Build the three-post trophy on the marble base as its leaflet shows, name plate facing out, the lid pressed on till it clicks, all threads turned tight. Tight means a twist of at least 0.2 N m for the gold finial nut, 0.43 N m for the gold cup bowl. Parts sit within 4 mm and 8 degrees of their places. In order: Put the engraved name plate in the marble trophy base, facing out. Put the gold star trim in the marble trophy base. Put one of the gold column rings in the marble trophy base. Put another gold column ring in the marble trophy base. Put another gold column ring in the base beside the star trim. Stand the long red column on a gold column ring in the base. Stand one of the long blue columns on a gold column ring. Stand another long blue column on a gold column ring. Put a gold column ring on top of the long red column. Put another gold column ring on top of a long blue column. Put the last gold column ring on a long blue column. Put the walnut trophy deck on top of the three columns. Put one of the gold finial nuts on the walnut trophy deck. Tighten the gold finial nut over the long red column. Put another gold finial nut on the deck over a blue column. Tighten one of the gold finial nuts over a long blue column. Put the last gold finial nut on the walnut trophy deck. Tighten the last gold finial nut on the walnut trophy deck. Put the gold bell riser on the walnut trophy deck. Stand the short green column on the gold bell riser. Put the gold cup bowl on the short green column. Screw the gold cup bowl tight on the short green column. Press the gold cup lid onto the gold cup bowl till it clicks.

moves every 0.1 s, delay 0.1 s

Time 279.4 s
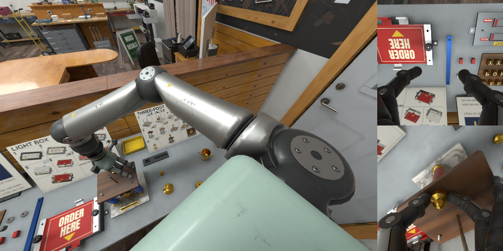C549 R413647312500600500600500497024t500477646i523579645m500519647r477589640e478547330 L331631242500600500406500466055t500537644i523398629m500464647r477397629e368538181

R502499499500448501500m500501500
R502499500500448501500t500498500m500503500
R501499500500449501500t500497499
R502499500500448500500
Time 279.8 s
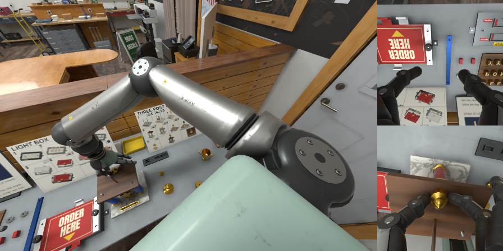C549 R413647312500600500573500569028t500475646i523579645m500520646r477589640e477541327 L331631242500600500406500466055t500537645i523398629m500464647r477397629e368538182

R502499500500448500500t500499500i500509495m500502500r500505496e495491491
R501499500500450501500t500501500i500514492r500507495
R501499500500453501500i500514492r500511492
R501499500500471500500i500513491r500509493
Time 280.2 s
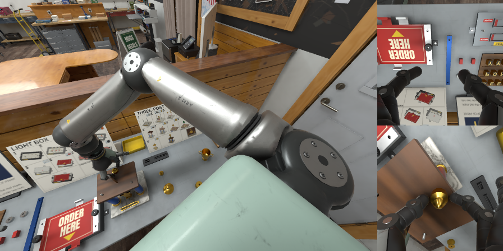C549 R412647312500600500495500600031t500474645i523590639m500523646r477596635e475533323 L331631242500600500406500466055t500537644i523398629m500464647r477397629e368538182

R502499500500489500500i500511492
Ri500508493r500504496
R502499500i500505495
Rt500502500i500503497m500498500r500502498
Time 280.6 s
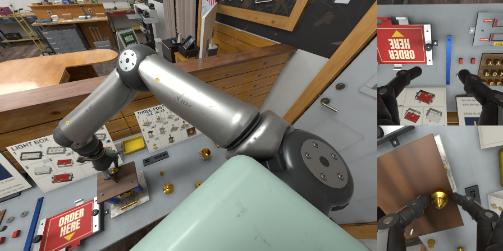C549 R412647312500600500485500599031t500475645i523600631m500523647r477600631e475533322 L331631242500600500406500466055t500537644i523398629m500464647r477397629e368538182

Rt500505500m500495500
Rt500505500
Rt500505500m500495500
Rt500501500m500499500
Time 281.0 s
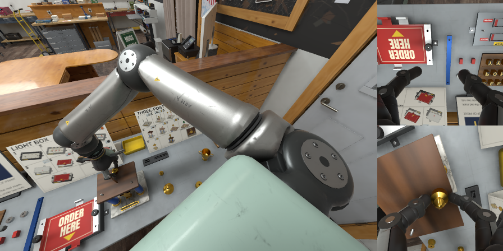C549 R412647312500600500486500599024t500478645i523603629m500520647r477600632e475533322 L331631242500600500406500466055t500537644i523398629m500464647r477397629e368538182

Rt500505498i500498502m500493497r500502498
Rt500509497i500496504m500487495r500499501
Rt500511496i500494505m500483494r500495504
R502499500500504501500i500494505r500494505
R502499500500523500500t500511496i500494505r500493505
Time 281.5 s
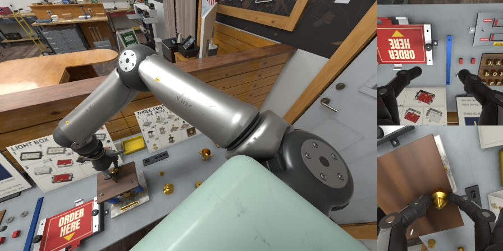C549 R412647312500600500486500599022t500479645i523598633m500518646r477596635e475533322 L331631242500600500406500466055t500537645i523398629m500464647r477397629e368538182

R502499500500544500500i500494505r500494504
R502499500500552500500i500493505
R502499500500553500500i500493505r500495503
R502499500500554500500i500496503r500494503
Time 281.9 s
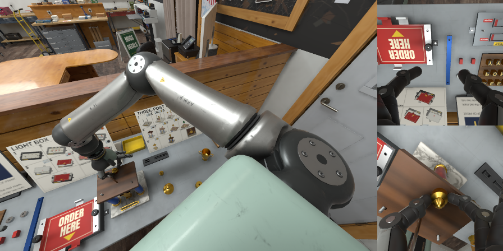C549 R412647312500600500548500588022t500479645i523591639m500518646r477590639e476537326 L331631242500600500406500466055t500537644i523398629m500464647r477397629e368538182

R502498500500555500500i500496502r500494503
R502498500500555499500i500499501r500495503
R502499499500554499500r500494503
R502499499500553500500i500498501
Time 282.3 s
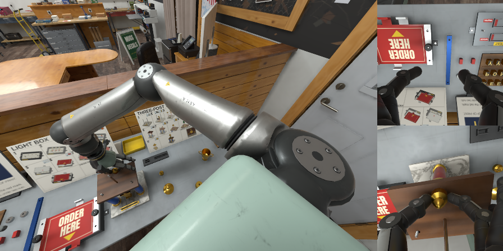C549 R413647312500600500597500523022t500479645i523588641m500518646r477583643e478545329 L331631242500600500406500466055t500537645i523398629m500464647r477397629e368538182

R502499500500549500500i500499500r500497501e499506499
R502499500500532500500r500498501
R502498500500510500500i500498501
Ri500495502
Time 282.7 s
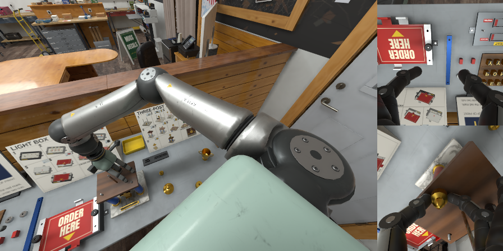C549 R413647312500600500594500466022t500479645i523586641m500518646r477579645e479548330 L331631242500600500406500466055t500537644i523398629m500464647r477397629e368537182

hold
Rt500509497i500498501m500488496
R502499500500495500500t500503499i500502499m500496499
R502499500500488500500t500499500i500504498m500501500
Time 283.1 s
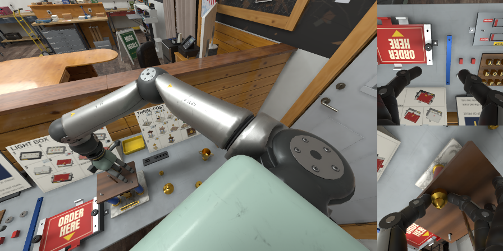C549 R412647312500600500595500469022t500478645i523582643m500518647r477578645e478548330 L331631242500600500406500466055t500537645i523398629m500464647r477397629e368537182

R502498500500472501500i500503499
R502499500500456501500t500499500m500501500
R502499500500449501500t500499500m500501500
R502499499500449501500t500497500m500502500
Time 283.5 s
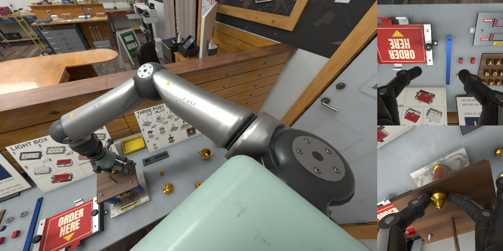C549 R412647312500600500597500526026t500476645i523586642m500520647r477578645e478543328 L331631242500600500406500466055t500537644i523398629m500464647r477397629e368537181

R502499499500448500500
R502499500501448500500e493484488
R501499501500448501500t500499500i500506496m500502500r500509495
R501499500500449501500t500501500i500509494r500514492e497493494
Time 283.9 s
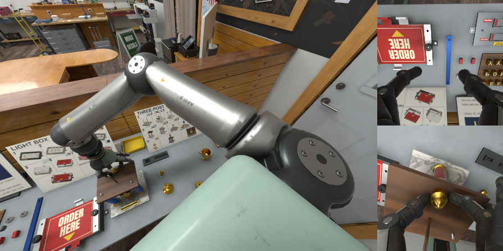C549 R412647312500600500549500587030t500474645i523586641m500522647r477579645e476536325 L331631242500600500406500466055t500537644i523398629m500464647r477397629e368538182

R501499500500449501500i500513490r500517489
R501499500500452500500r500513491
R502499500500470500500i500508493r500511492
Ri500506496
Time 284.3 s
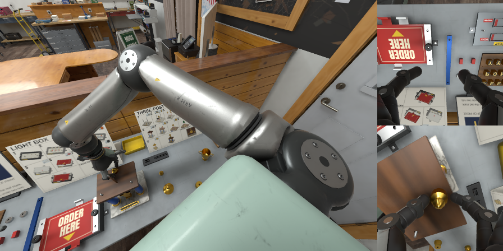C549 R412647312500600500487500599030t500475645i523599632m500523647r477597633e475532322 L331631242500600500406500466055t500537644i523398629m500464647r477397629e368537182

R502499500500499500500r500505496
hold
hold
Rt500502500m500498500r500501499
Rt500505500m500494500
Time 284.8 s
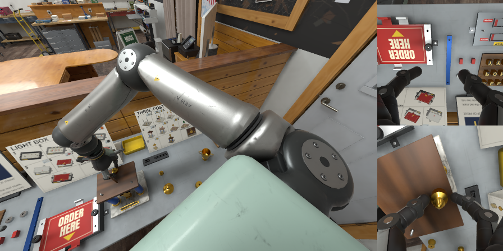C549 R412647312500600500486500599030t500475645i523602629m500523647r477602630e475532322 L331631242500600500406500466055t500537644i523398629m500464647r477397629e368537182

Rt500505500
Rt500501500m500494500
Rt500502499m500497499
Rt500506498i500498502m500491497r500497502
Rt500511496i500494505m500485494r500494505
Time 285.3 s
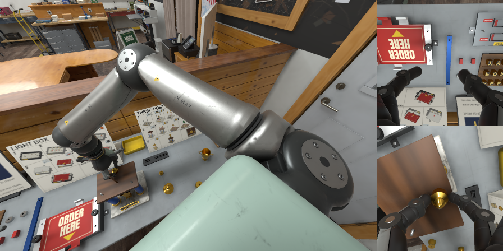C549 R412647312500600500486500599024t500477645i523602629m500519647r477602629e475532322 L331631242500600500406500466055t500537645i523398629m500464647r477397629e368537182

Rt500512496m500484493r500494505
R502499500500504500500t500512496i500494505m500484494r500494505
R502499500500523500500i500494505m500484494r500494505
R503499499500543500500i500493505r500493505
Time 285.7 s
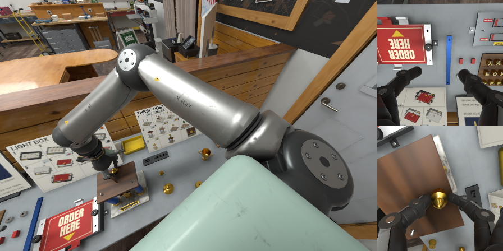C549 R412647312500600500493500600022t500478645i523596635m500517646r477595635e475533323 L331631242500600500406500466055t500537644i523398629m500464647r477397629e368537182

R503499499500552500500i500493505r500493504
R503499499500554500500i500493504r500493504
R503499499500554500500i500493504r500493504
R503499499500554500500r500493504
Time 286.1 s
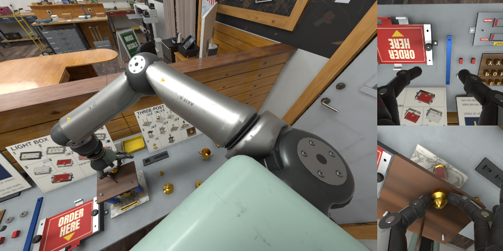C549 R413647312500600500565500576022t500478645i523588640m500518646r477587640e477540327 L331631242500600500406500466055t500537645i523398629m500464647r477397629e368537181

R502499499500554500500i500494503r500493504
R502499499500554500500r500494503
R502499499500554500500i500495502
R502499499499550500500e499505499
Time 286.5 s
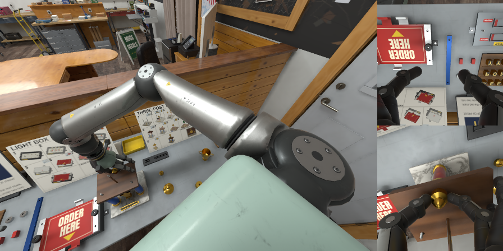C549 R413647312499600500600501504022t500478645i523581643m500518646r477580644e479548330 L331631242500600500406500466055t500537645i523398629m500464647r477397629e368537181

R502499499499531500500i500497501r500498501
R502499499500510500500
hold
hold
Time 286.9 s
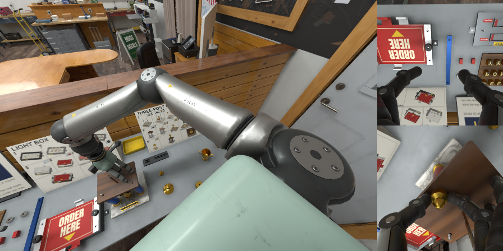C549 R413647312499600500594501466022t500478645i523578645m500517646r477578645e479548330 L331631242500600500406500466055t500537645i523398629m500464647r477397629e368538182

R503499500500495500500t500506498m500492497
R503499500500487500500t500499500m500499500
R502499500500471500500m500501500
R502499500500456500500
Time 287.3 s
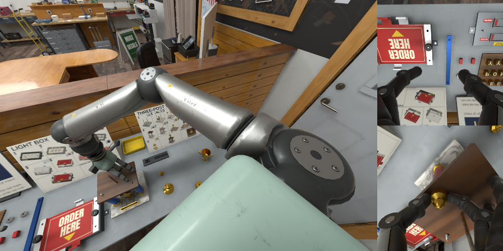C549 R413647312500600500598500480023t500477645i523578645m500518647r477577645e478546329 L331631242500600500406500466055t500537644i523398629m500464647r477397629e368538181

R502499500500450501500t500499500m500501500
R501499500500449501500m500501500
R501499500500448501500t500497500m500503500
R502498500500449501500
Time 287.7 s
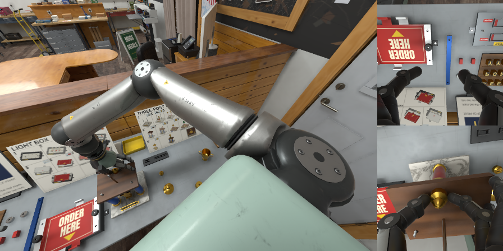C549 R412648312500600500585500553026t500476645i523578645m500520647r477577645e477540327 L331631242500600500406500466055t500537644i523398629m500464647r477397629e368538182

R502498501500449501500t500499500
R501499500500449501500t500501500i500511494m500502500r500512494e496495493
R501499500500448501500i500514492r500516491e497501496
R501499500500452501500i500518490r500515491
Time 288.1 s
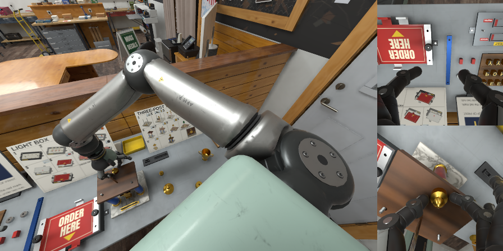C549 R412647312500600500521500598030t500474645i523583642m500522647r477583643e476536325 L331631242500600500406500466055t500537644i523398629m500464647r477397629e368538182

R501499500500471500500i500514491r500512491
Ri500510492r500511492
Ri500505495r500509493
hold
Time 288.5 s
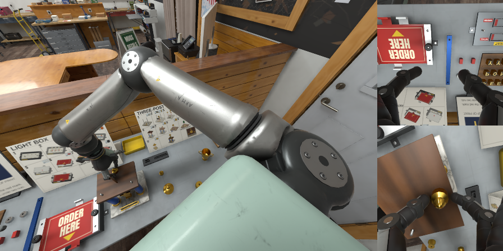C549 R412647312500600500485500599030t500475645i523598633m500523647r477597634e475534323 L331631242500600500406500466055t500537645i523398629m500464647r477397629e368537182

Rt500502500i500505495m500498500
Rt500506500m500494500
R502499500
Rt500501500m500494500
Rt500503499m500496499
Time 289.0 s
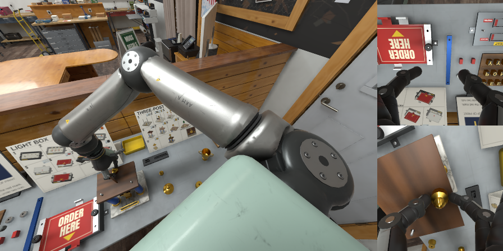C549 R412647312500600499486501599024t500478645i523598633m500520647r477601630e475534323 L331631242500600500406500466055t500537644i523398629m500464647r477397629e368537182

Rt500507497i500503497m500490496r500499500
Rt500511496i500499500m500485494r500496503
Rt500512495i500496503m500484493r500493505
R502499500500503501500t500512496i500495503m500484494r500494505
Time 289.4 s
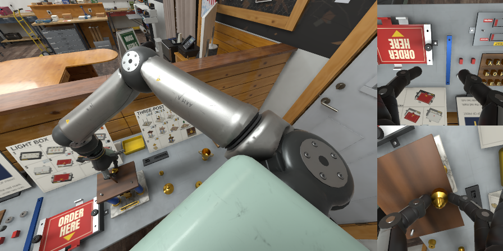C549 R412647312500600500486500599022t500478645i523595636m500518647r477596635e475534323 L331631242500600500406500466055t500537644i523398629m500464647r477397629e368537182

R502499500501522500500i500497502r500496503
R502498500501543500500i500499501
R502499500500553500500i500501499r500498501
R502499500499555500500
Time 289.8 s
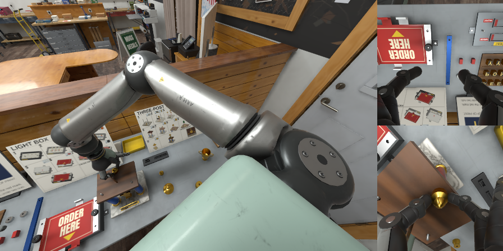C549 R412647312500600501529500596022t500479645i523588641m500518647r477590639e476537325 L331631242500600500406500466055t500537645i523398629m500464647r477397629e368537182

R502498500500554500500
R502499500500554500500i500502499r500497502
R502499500500554500500r500496503
R503498500500554500500
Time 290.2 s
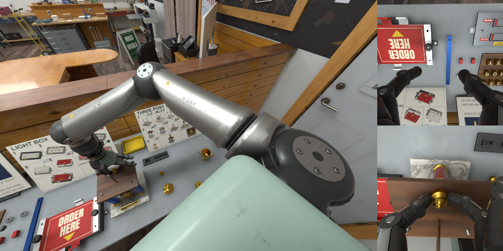C549 R412647312499600500594501534022t500479645i523587642m500518647r477587641e478546330 L331631242500600500406500466055t500537644i523398629m500464647r477397629e368538182

R503499500500554500500r500499500e500507501
R502499499500550499500r500503498e496502496
R502499499500530499500
R502499499500511500500
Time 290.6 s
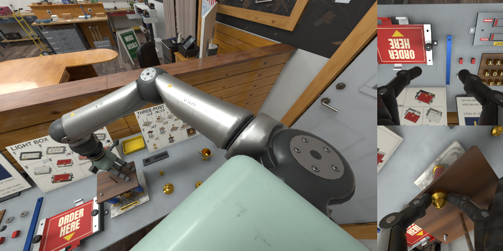C549 R413647312500600500595500468021t500479645i523588641m500517646r477585642e479548330 L331631242500600500406500466055t500537645i523398629m500464647r477397629e368537181

hold
hold
R503499500500495500500t500509497m500488495r500501499
R503499500500487500500t500503499m500496499
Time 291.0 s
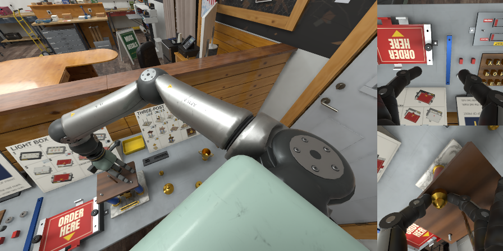C549 R413647312500600500594500467021t500479645i523588640m500517646r477587641e479548330 L331631242500600500406500466055t500537645i523398629m500464647r477397629e368538181

R502499500500472500500t500499500m500501500r500501500
R502499500500456501500r500502499e496486494
R502499500500449501500t500499500m500501500
R502499500500448500500
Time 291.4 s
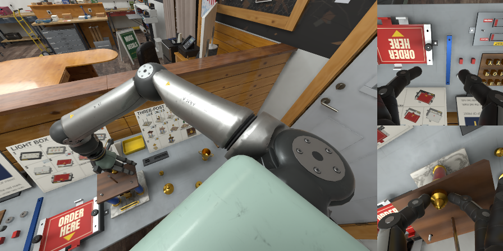C549 R413647312500600500597500526025t500477645i523588640m500519647r477587642e478543328 L331631242500600500406500466055t500537645i523398629m500464647r477397629e368538181

R502499499500448500500t500498500i500501499m500503500r500501499
R501499500500448501500t500497500
R501499500500448501500
R502499500500448500500t500499500i500505496m500502500r500506496e496494493
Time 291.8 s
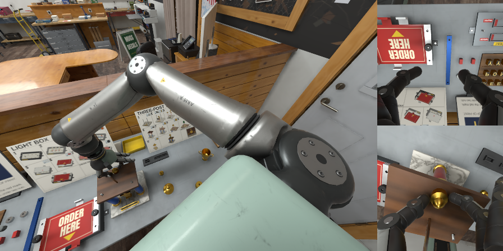C549 R412647312500600500550500587030t500474645i523586642m500521647r477584643e476536325 L331631242500600500406500466055t500537645i523398629m500464647r477397629e368538182

R501498500500448500500t500501500i500512491r500512491
R501498500500452501500i500512492r500511492
R502499500500471501500m500501500r500514489
R502499500500489500500i500511491
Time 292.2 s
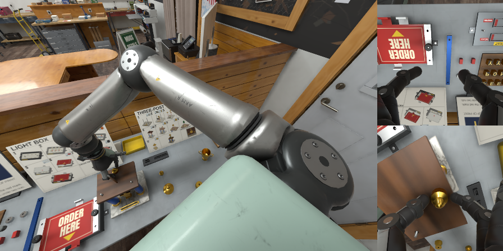C549 R412647312499600500490500599031t500475645i523594637m500523647r477590639e475533323 L331631242500600500406500466055t500537644i523398629m500464647r477397629e368538182

Ri500506495
Ri500505495
R502500500500501500500t500502500m500498500r500507494
R502500500500502500500t500506500i500502498m500494500
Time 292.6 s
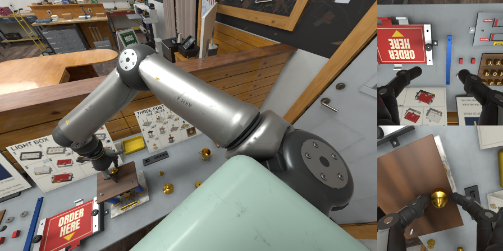C549 R412647312500600500485500599031t500475645i523601631m500523647r477597634e475532322 L331631242500600500406500466055t500537644i523398629m500464647r477397629e368538182

R502499500500502500500
R502499500500502500500t500501500m500494500
R502499500500503500500m500497500
Rt500513495i500497502m500482493r500500499
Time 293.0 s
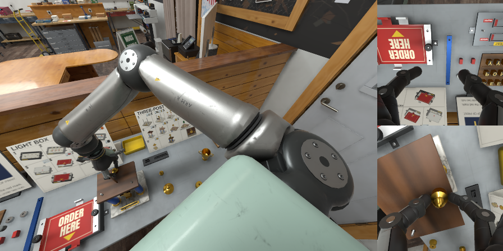C549 R412647312500600500489500599024t500477646i523603629m500519647r477601631e475533323 L331631242500600500406500466055t500537644i523398629m500464647r477397629e368538182

R502499500500502501500t500526489i500494505m500467482r500497502
R502499499500503501500t500534482i500494505m500456470r500494505
R502499500500506500500i500494505m500457472r500494504
R502498500500515500500t500532483i500494505m500457471r500496503
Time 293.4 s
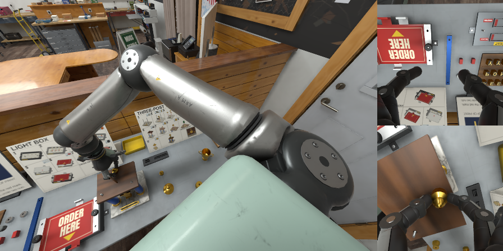C549 R412647312500600500494500600019t500480645i523597634m500517646r477593637e476533323 L331631242500600500406500466055t500537644i523398629m500464647r477397629e368538182

R502498500500523500500i500493505r500497502
R502498500500527500500i500493504r500499501
R502498500500528500500i500493504
R502498500500528500500i500493504
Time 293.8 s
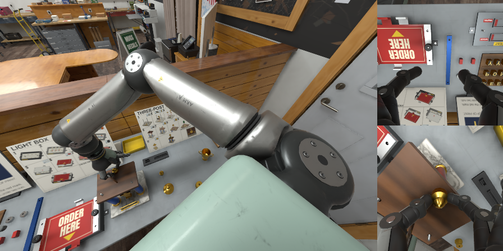C549 R413647312500600500532500595019t500480644i523588639m500517646r477589640e476536325 L331631242500600500406500466055t500537644i523398629m500464647r477397629e368538182

R502498500500528500500i500493504
R502498500500528500500i500493504
R502498500499527500500i500493503
R502498500499528500500
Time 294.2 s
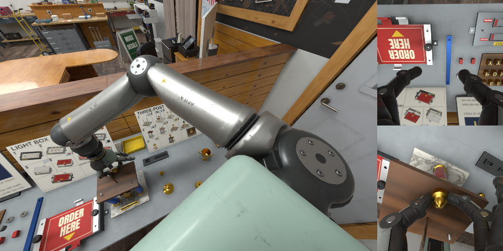C549 R413647312500600500567500574019t500480644i523580644m500517646r477589640e477540327 L331631242500600500406500466055t500537644i523398629m500464647r477397629e368538182

R502498500500527500500
R502498500500520500500
R502498501500513501500
R501498503500510501500
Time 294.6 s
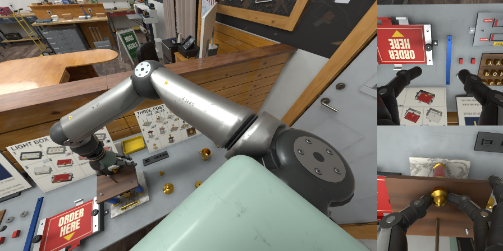C549 R413647312500600500586500552019t500480644i523577645m500516646r477589640e477543328 L331631242500600500406500466055t500537644i523398629m500464647r477397629e368538182

R501498503500509500500
R501498503501509500500
R502499501500498500500
hold
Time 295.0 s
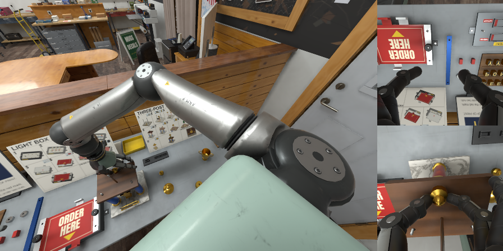C549 R413647311500600500591500542018t500480644i523577645m500516646r477589640e478544329 L331631242500600500406500466055t500537645i523398629m500464647r477397629e368538182

hold
hold
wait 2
R502499500
hold
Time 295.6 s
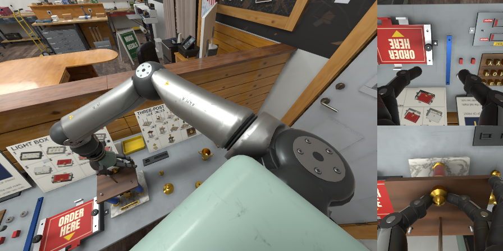C549 R413647311500600499589500545018t500480644i523577645m500516646r477589640e478544329 L331631242500600500406500466055t500537645i523398629m500464647r477397629e368538182

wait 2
R501499501500499500500t500524489m500467481
R501499502500497501500t500508497m500487495
R501499502500497501500t500499500m500499500
R501499502500497501500m500501500
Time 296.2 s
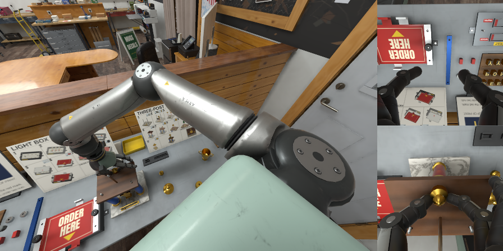C549 R413647311500600499588500547019t500480644i523577645m500516646r477589640e478544329 L331631242500600500406500466055t500537644i523398629m500464647r477397629e368538182

R501499501500495500500
R501500501500490500500t500500499
R501500501500474501500t500498500i500502499m500502500r500501499
R501499501501458501500m500502500
